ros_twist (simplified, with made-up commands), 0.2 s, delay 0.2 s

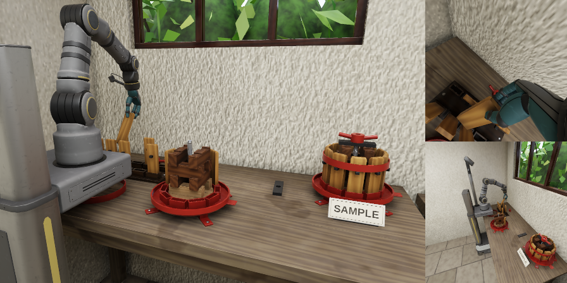R 428 93 235, -48 6 -88, 87 -6 -48, 8, tips 13 28 104, 19 49 105, 5 48 106. Base. Camera -563 -678 444, 90 35 -26, 37 -93 0

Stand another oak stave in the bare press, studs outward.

twist: {linear: {x: -0.013, y: -0.296, z: -0.019}, angular: {x: 0.10, y: -0.15, z: 0.11}}
gripper: {position: 0.000}
thumb: {thumb_x: 0.000, thumb_y: 0.000, thumb_z: 0.000}
index: {index_x: 0.000, index_y: 0.000, index_z: 0.000}
middle: {middle_x: 0.000, middle_y: 0.000, middle_z: 0.000}
cmd_vel: {linear: {x: 0.000, y: 0.000}, angular: {z: 0.00}}
